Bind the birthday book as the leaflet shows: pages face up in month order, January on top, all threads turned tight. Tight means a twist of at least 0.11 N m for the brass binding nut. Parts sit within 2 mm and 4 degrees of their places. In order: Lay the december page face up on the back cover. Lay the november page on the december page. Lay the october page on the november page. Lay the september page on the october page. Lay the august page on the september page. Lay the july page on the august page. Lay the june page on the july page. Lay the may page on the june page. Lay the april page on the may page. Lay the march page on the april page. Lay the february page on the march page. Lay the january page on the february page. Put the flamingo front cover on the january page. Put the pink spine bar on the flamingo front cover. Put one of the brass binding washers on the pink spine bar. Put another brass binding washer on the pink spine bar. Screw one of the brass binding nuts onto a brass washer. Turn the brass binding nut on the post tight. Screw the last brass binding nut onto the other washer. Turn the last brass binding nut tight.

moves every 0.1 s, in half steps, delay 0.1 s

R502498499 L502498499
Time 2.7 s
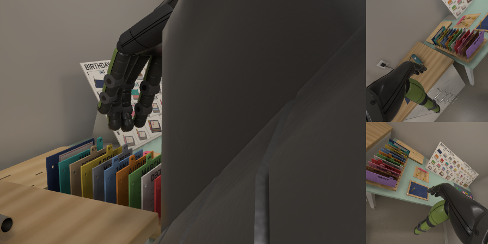C513 R562523444499600500423499564096t515488623i521606624m504606625r487607622l472604602e645515440 L497521343500600500577500436096t515512623i521394624m504394625r487393622l472396602e509511261

hold
R502500499e503498501 L502500499e499496498
Re505494504 Le499492494
Re507490505 Le498488492
Re509486504 Le498486492
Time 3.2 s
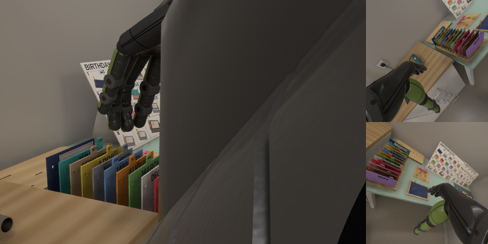C513 R562523444499600500423499564096t515488623i521606624m504606625r487607622l472604602e646514440 L497521343500600500577500436096t515512623i521394624m504394625r487393622l472396602e509510260

Re510484506 Le497484490
Re510482506 Le496482489
Re512480505 Le498478488
Re512480505 L503500498e499478489
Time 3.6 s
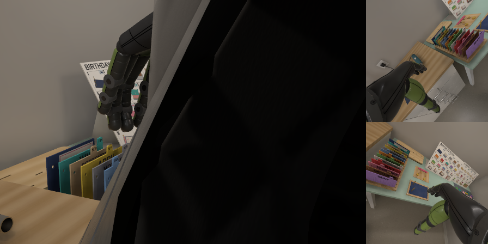C513 R562523444499600500423499564096t515488623i521606624m504606625r487607622l472604602e648511441 L497521343500600500577500436096t515512623i521394624m504394625r487393622l472396602e508506258

Re512480505 Le499478489
Re509480504 Le499478489
R503498498e509480504 L502498499e498480492
Re508482502 Le499482494
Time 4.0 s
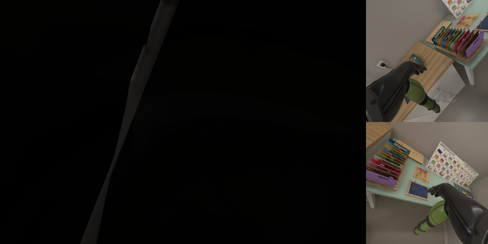C513 R562523444500600500423500564096t515488623i521606624m504606625r487607622l472604602e650506442 L497522343500600500577500436096t515512623i521394624m504394625r487393622l472396602e508501256

Re505486502 L502496499e499484494
R502498499 Le500490496
hold
hold
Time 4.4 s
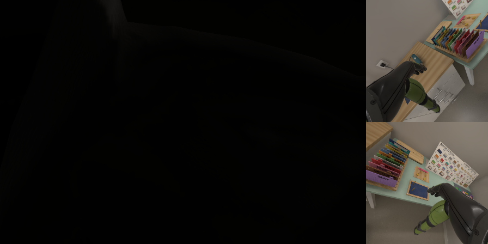C513 R562523444499600500423499564096t515488623i521606624m504606625r487607622l472604602e651503443 L497521343500600500577500436096t515512623i521394624m504394625r487393622l472396602e508498255

hold
hold
hold
B500499500
B503495503
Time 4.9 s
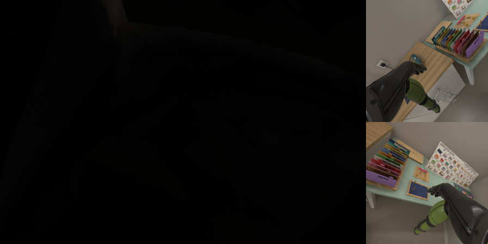C513 R562523444499600500423500564096t515488623i521606624m504606625r487607622l472604602e651503443 L497521343500600500577500436096t515512623i521394624m504394625r487393622l472396602e508498255

B508488509
B514480515
L504498507 B519471520
B524464524
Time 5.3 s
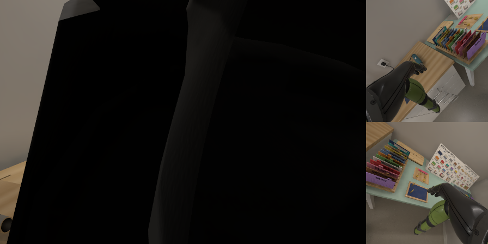C513 R559523448499600501421499561096t515488623i521606624m504606625r487607622l472604602e649503449 L497521345500600501579501439096t515512623i521394624m504394625r487393622l472396602e510498258

R503500505 B528458528
B532453532
B535449536
B537447538
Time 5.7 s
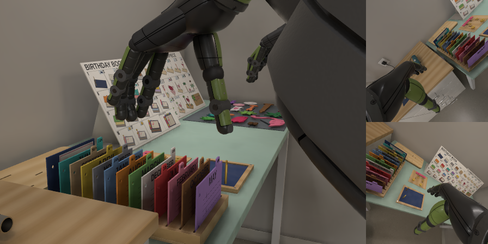C513 R551523463499600500417499555096t515488623i521606624m504606625r487607622l472604602e640503472 L498521356500600500583501445096t515512623i521394624m504394625r487393622l472396602e517498270

B539444539
B539443539
L501498502 B538444539
B537447537
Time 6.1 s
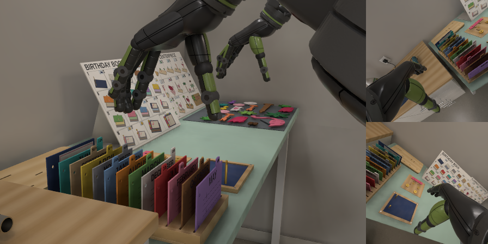C513 R536523483499600500411500545096t515488623i521606624m504606625r487607622l472604602e623503502 L495521370500600500589500455096t515512623i521394624m504394625r487393622l472396602e525498286

B535450535
B532453533
B528459529
B524465525
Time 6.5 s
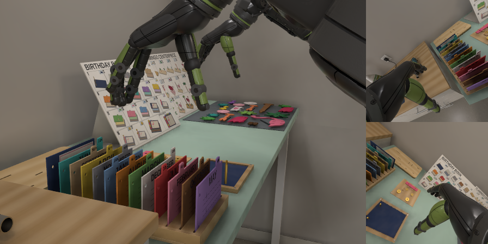C513 R519523502500600500406500534096t515488623i521606624m504606625r487607622l472604602e605503528 L492521385500600500594500466096t515512623i521394624m504394625r487393622l472396602e531498303

B519472520
B513479514
B508487508
hold
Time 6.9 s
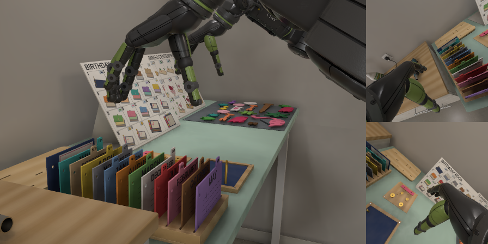C513 R510523509500600500404500529096t515488623i521606624m504606625r487607622l472604602e593503541 L489521391500600500596500471096t515512623i521394624m504394625r487393622l472396602e534498312

hold
B500500500
Rm500498500
Ri498500500m500481499r500489501l500498501
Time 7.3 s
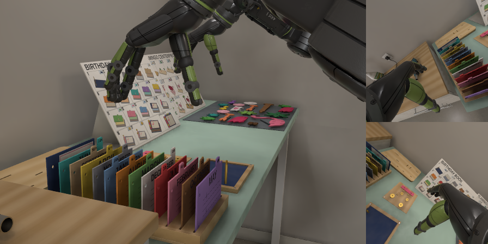C513 R510522508499600500404499528096t515488623i521606624m504606625r487607622l472604602e592503543 L490521390500600500596501472096t515512623i521394624m504394625r487393622l472396602e534498313

Ri496500500m500456485r500458494l502476507
Ri495500500m502445462r502437467l506446496
Rm502459456r503450448l507439468
Ri498500500m502483469r502477457l505462455
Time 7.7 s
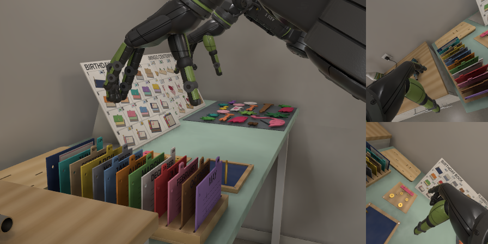C513 R510523509500600500404500529076t515488623i517605624m505552599r488550602l476562605e592503543 L489521391500600500596500471096t515512623i521394624m504394625r487393622l472396602e533498314

Rl501489465
Rm500499494l500500486
Rt500501500i500499500m500500496r500501495l500501494
R502504492494500501500t500512501i500489501
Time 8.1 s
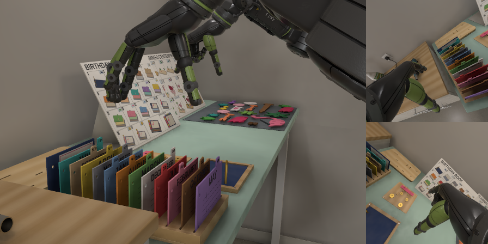C513 R510523509499600500404500529072t515488623i515605624m506544576r490539570l478538563e592503543 L489521391500600500596500471096t515512623i521394624m504394625r487393622l472396602e533498314

R502512478485502506500t500514501i500488501
R499522466475504509500t500515501i500485501
R498526460470504512500t500513500i500486500
R498530455466502512500t500513500i500487500
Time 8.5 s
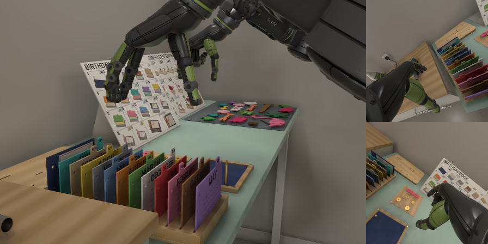C513 R509527503495599487405499530048t515504624i516589625m506544575r490540566l478539560e593506544 L489521391500600500596500471096t515512623i521394624m504394625r487393622l472396602e533498314

R498532455466504512500t500513500i500488500
R498532455466504512500t500511500i500488500
R497532454466504512500t500509500i500488500
R497534454464504513500t500509500i500488500
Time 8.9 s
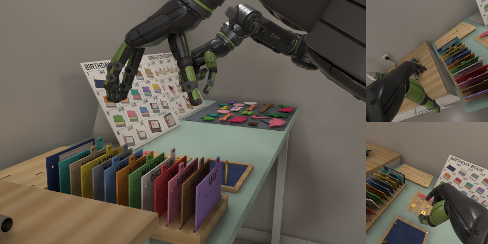C513 R507534493485591462406498533025t515519624i516573625m506544575r490540566l478539560e597513546 L489521391500600500596500471096t515512623i521394624m504394625r487393622l472396602e533498314

R498532455466504512500t500509500i500489500
R499534453466504512500t500510500i500495500
R499534453467504514500t500510500i500495500
R497534454467504514500t500503499i500494499m500500499l501500499
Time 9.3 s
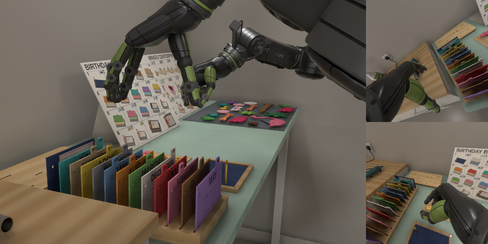C513 R506541482475577441407498537008t515530625i516562626m506544575r490540566l478539560e600520547 L489521391500600500596500471096t515512623i521394624m504394625r487393622l472396602e533498314

R497534454464504513500t501512496i502483495m500500497r500500497l501500498
R496534452464504513500t500505499i501495499m500500499r500500499l500500499
R496536452466504512500t501513496i502491496m500500498r500500498l500500498
R496534452470504512500t500498501i500503501m500500501r500500501l500500501
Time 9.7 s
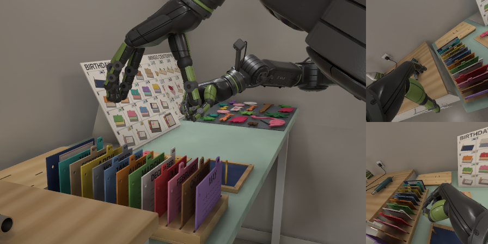C513 R504548471467557425408498540000t516538623i517552623m506544573r490540565l479539559e601530546 L489521391500600500596500471096t515512623i521394624m504394625r487393622l472396602e533498314

R495534450472504511500t501505498i501495498m500500499r500500499l500500499
R491534452477502508500t499495502i498507502m500500502r500500502l500500502
R490534453483502507500
R485532453489502504500e483574457
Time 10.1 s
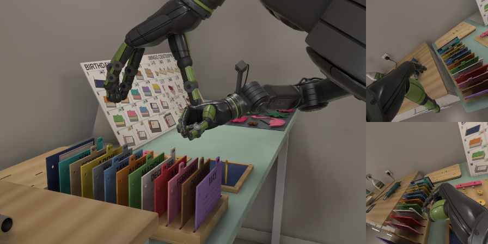C513 R502555460462539416409500541000t515538623i517554624m506544573r490540565l478539559e599545541 L489521391500600500596500471096t515512623i521394624m504394625r487393622l472396602e533498314

R483530454492502502500e483576450
R485526460e487564452
R490520469e488546463
R495510482e493528476
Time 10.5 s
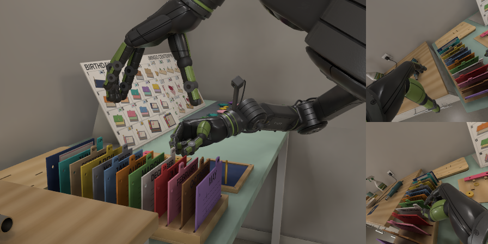C513 R498561451461534415409500542001t515535624i516558625m506544574r490540566l478539560e596560531 L489521391500600500596500471096t515512623i521394624m504394625r487393622l472396602e533498314

R499502494e499518487
Re502510492
hold
hold
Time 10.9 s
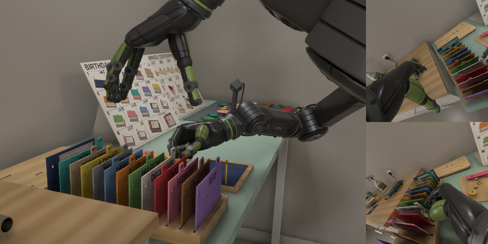C513 R498562449461535415409500542001t515535624i516558625m506544574r490540566l478539560e595564528 L489521391500600500596500471096t515512623i521394624m504394625r487393622l472396602e533498314

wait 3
R503496501
hold
hold
R503498501
R502500495
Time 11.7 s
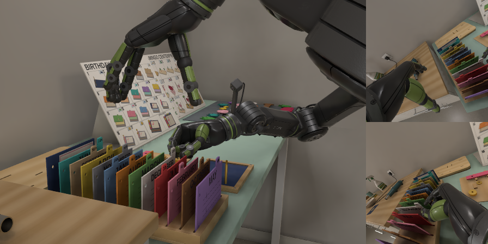C513 R498562449461535415409500542001t515535624i516558625m506544574r490540566l478539560e595564528 L489521391500600500596500471096t515512623i521394624m504394625r487393622l472396602e533498314

R499502487499500503500e497518483
R496504484e496524477
R495504487e496522477
R496504489
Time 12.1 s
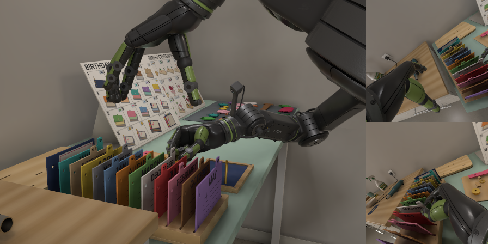C513 R497563446460534415409499542001t515535624i516558625m506544574r490540566l478539560e595567525 L489521391500600500596500471096t515512623i521394624m504394625r487393622l472396602e533498314

R500504491t500505500i500497501
R500500496
Rt500505500i500495500
Rt500505500i501494499
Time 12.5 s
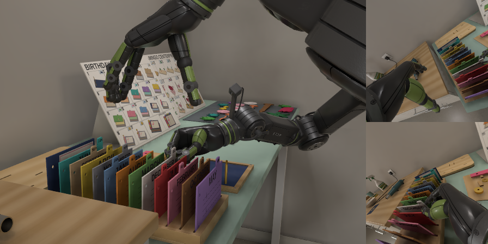C513 R496564445460534415409499542000t515539624i516556626m506544574r490540566l478539560e594569522 L489521391500600500596500471096t515512623i521394624m504394625r487393622l472396602e533498314

R503494501t501505498i501493498r500500499l501500499
R503484501t502515494i503484494m500500497r500500497l501500497
R504472503t503523489i505476488
R505462509t503524489i505476488m500500497r500500497l501500497
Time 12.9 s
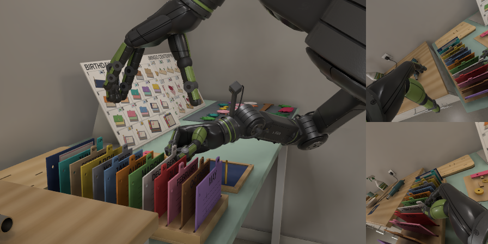C513 R496562445460534415409499542000t515541624i517553626m506544573r490540565l479539558e594569522 L489521391500600500596500471096t515512623i521394624m504394625r487393622l472396602e533498314

R509454520t503524489i505475488m500500497r500500497l501500497
R518448545t503525489i505476488m500500497r500500497
R529448568m500500497r500500497l500500498
R538448591500498500500m500500497r500500497l500500498
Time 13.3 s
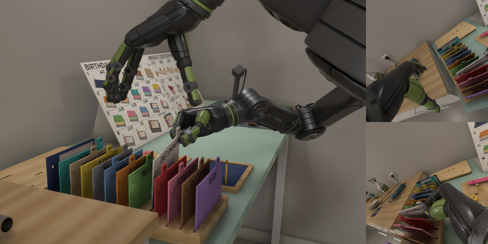C513 R499552451460534415409499542000t514541624i516553625m506544569r490540561l479539555e594563528 L489521391500600500596500471096t515512623i521394624m504394625r487393622l472396602e533498314

R543454604
R545462612499500498500t504524489m500500497r500501498l500501498
R545474608498500492500
R536486585492500477500m500500497r500501498
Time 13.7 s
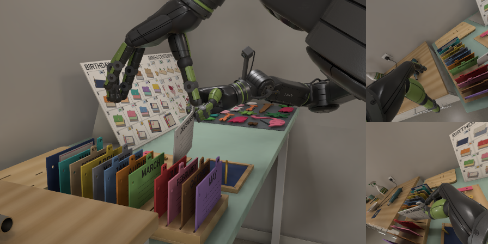C513 R508544474461535415409501542000t514541624i516553625m506544566r490540558l479540552e610546543 L489521391500600500596500471096t515512623i521394624m504394625r487393622l472396602e533498314

R523496558486502459500
R516502537483504450500m500501498r500501499l500501499
R514506524482504448500
R515506522484502447500
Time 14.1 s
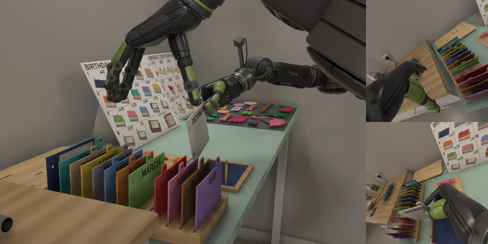C513 R513543486469536412415532543000t514541624i516553625m506545563r490541557l478541551e618532548 L489521391500600500596500471096t515512623i521394624m504394625r487393622l472396602e533498314

R515506522485502449500t505524489r499501499l500501500
R515508522485504449500
R515510522485504449500
R515514522483502450500
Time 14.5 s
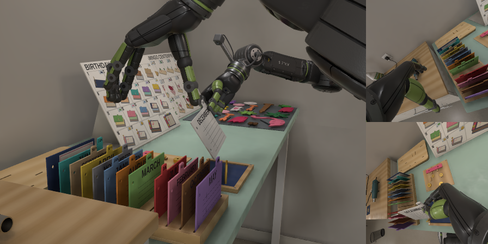C513 R516546491480534408436566539000t515541624i516553625m506545563r490542556l478542551e614531548 L489521391500600500596500471096t515512623i521394624m504394625r487393622l472396602e533498314

R513518523483502450500
R515524522484504447500
R515528522485504449500
R515530522483504450500e468502493
